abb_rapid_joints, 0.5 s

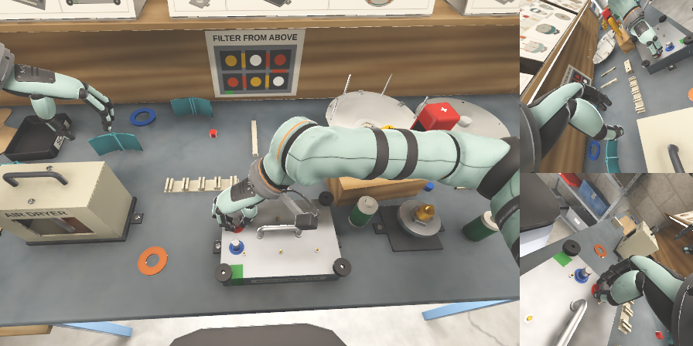R joints 70 42 -64 122 94 -69 20, 345 26 920, -2 2 -100, 0 100 2, 8, tips 13 29 105, 21 48 105, 5 50 105. L joints 73 91 -55 112 137 -69 -9, 461 259 1051, 0 0 -100, -45 89 0, 40, tips 13 -13 104, 20 -65 105, 5 -66 106. Torso joints 232. Base. Head -3 46. Camera 144 -3 1347, 59 -3 -81, -5 -100 1
T_ROB_R: MoveAbsJ [70.5,42.1,-64.3,122.2,94.1,-68.8,19.7], vmax, fine, tool0;
T_ROB_R: g_MoveTo 7.9;
T_ROB_R: Set_thumb [13.3,28.6,104.9];
T_ROB_R: Set_index [20.6,48.2,105.3];
T_ROB_R: Set_middle [4.5,50.0,104.7];
T_ROB_L: MoveAbsJ [73.5,91.2,-55.2,111.6,136.9,-68.8,-9.4], vmax, fine, tool0;
T_ROB_L: g_MoveTo 40.1;
T_ROB_L: Set_thumb [12.9,-12.8,104.4];
T_ROB_L: Set_index [19.8,-65.3,105.5];
T_ROB_L: Set_middle [5.0,-65.7,105.5];
Set_torso [232.1];
Set_base [0.0,0.0,0.0];
Set_head [-2.8,45.9];

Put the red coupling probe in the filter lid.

T_ROB_R: MoveAbsJ [70.9,42.3,-64.1,122.3,94.6,-68.9,20.0], vmax, fine, tool0;
T_ROB_R: g_MoveTo 15.9;
T_ROB_R: Set_thumb [13.2,23.3,105.1];
T_ROB_R: Set_index [20.9,53.8,105.5];
T_ROB_R: Set_middle [4.5,55.2,105.1];
T_ROB_L: g_MoveTo 39.8;
T_ROB_L: Set_thumb [13.0,-13.1,104.4];
T_ROB_L: Set_index [19.7,-65.4,105.4];
T_ROB_L: Set_middle [5.0,-66.2,104.7];
